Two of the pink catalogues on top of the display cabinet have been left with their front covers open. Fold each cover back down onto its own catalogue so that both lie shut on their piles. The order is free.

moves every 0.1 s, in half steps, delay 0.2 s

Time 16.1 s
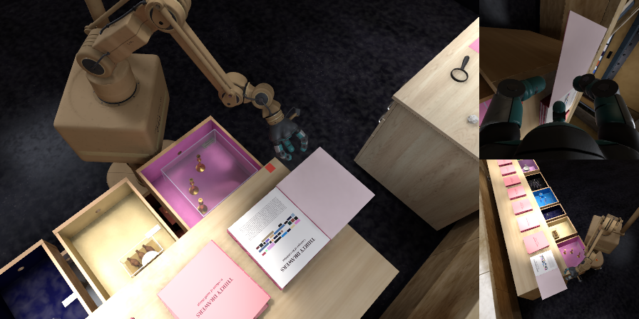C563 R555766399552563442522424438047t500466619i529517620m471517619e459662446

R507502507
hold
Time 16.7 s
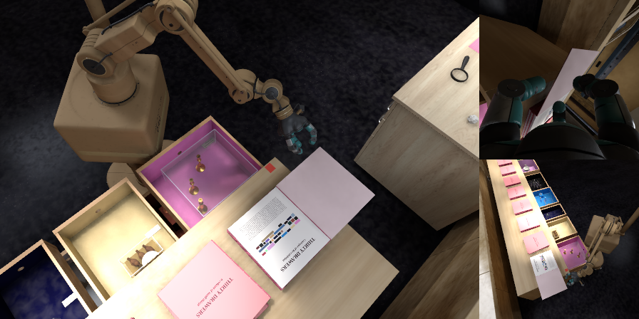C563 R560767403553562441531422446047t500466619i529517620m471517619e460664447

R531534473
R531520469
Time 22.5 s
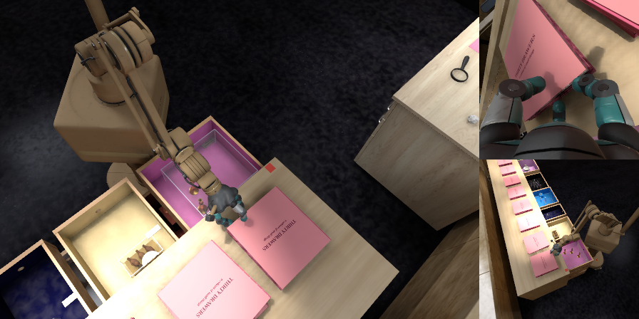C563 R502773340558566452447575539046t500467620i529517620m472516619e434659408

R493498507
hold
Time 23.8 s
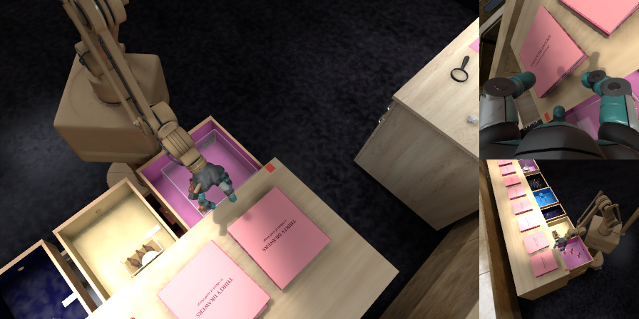C563 R489746351558566452447575539084t500447620i545526620m455526620e415637429

R489442509t500488500i511506500m489506500
R496468504t500488500i511506500m489506500
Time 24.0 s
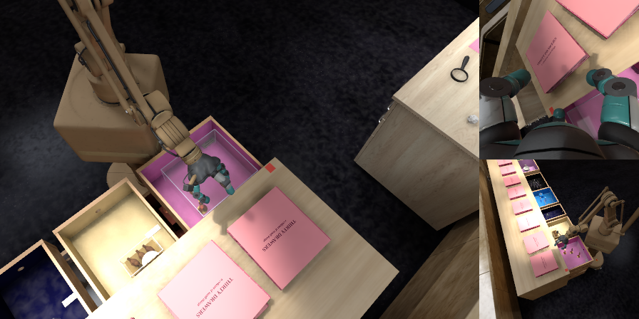C563 R488739352558566452447575539095t500442620i550529620m450529620e409633436

Rt500489500i511506500m489506500
Rt500489500i511506500m489506500
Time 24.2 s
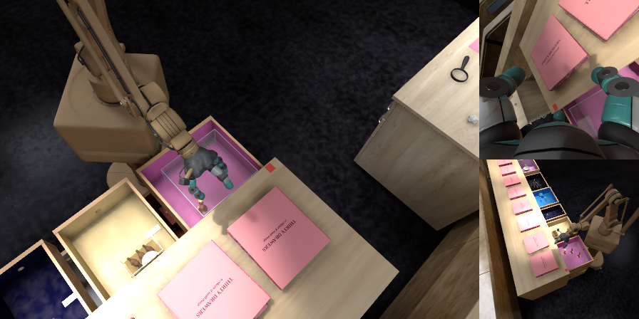C563 R487733353558566452447575539113t500432620i557533620m443533620e406632439

Rt500491500i509505499m491505500
hold
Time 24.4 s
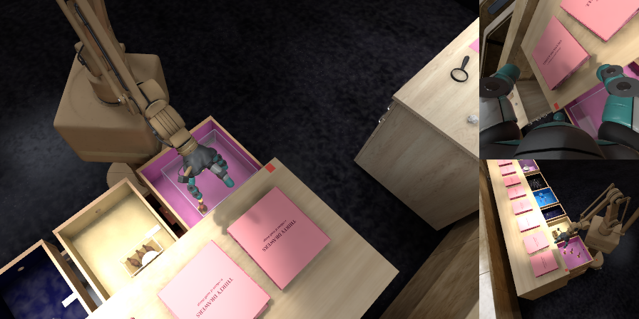C563 R487733353558566452447575539128t500425620i564537620m436537620e406632439

hold
hold
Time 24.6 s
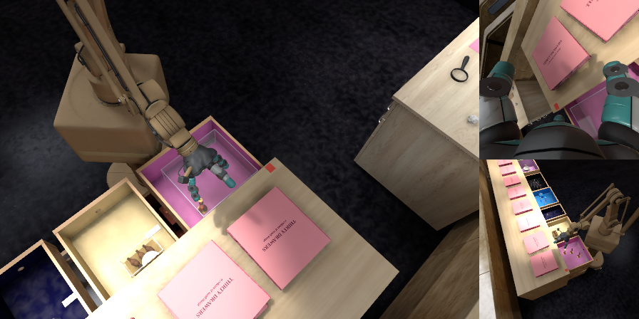C563 R487733353558566452447575539133t500421620i569540620m431540620e406632439

hold
hold
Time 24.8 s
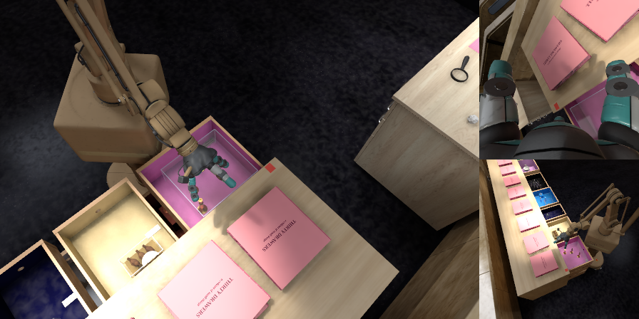C563 R487733353558566452447575539133t500420620i570540619m430540620e406632439

hold
hold
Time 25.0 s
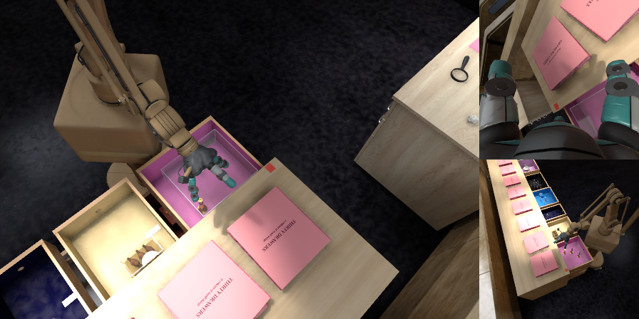C563 R487733353558566452447575539133t500420620i570540619m430540620e406632439

hold
hold
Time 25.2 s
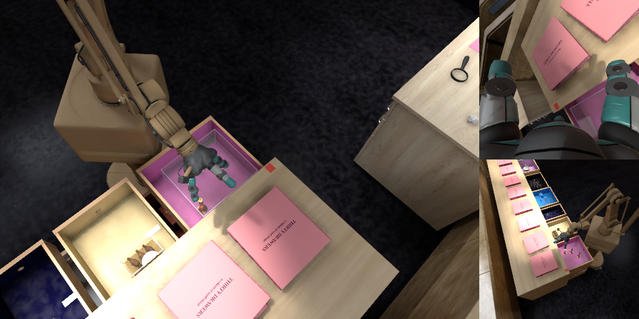C563 R487733353558566452447575539133t500420620i570540619m430540620e406632439

hold
hold
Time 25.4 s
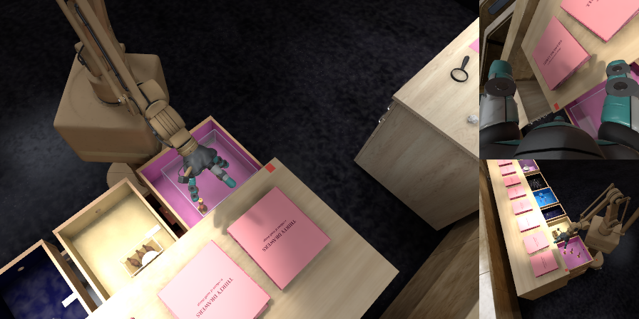C563 R487733353558566452447575539133t500420620i570540619m430540620e406632439

done
